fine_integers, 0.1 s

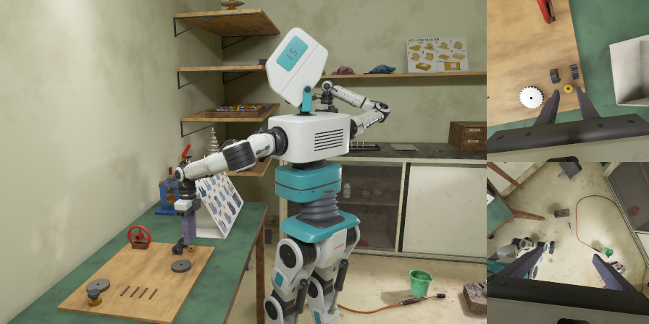R 300 -400 339, 0 0 -100, 0 -100 0, 128. L 137 528 67, 0 0 -100, 62 -79 0, 42. Base. Camera -958 1050 659, 79 -56 -24, -58 -81 -2
29995,-39978,33928,-31400,-5,7,12800,13734,52844,6738,-29676,-10276,4,4218,0,0,0

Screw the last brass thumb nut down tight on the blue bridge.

29976,-39999,33936,-31401,-4,5,12800,13745,52770,6244,-29677,-10277,7,4218,0,-4,-3
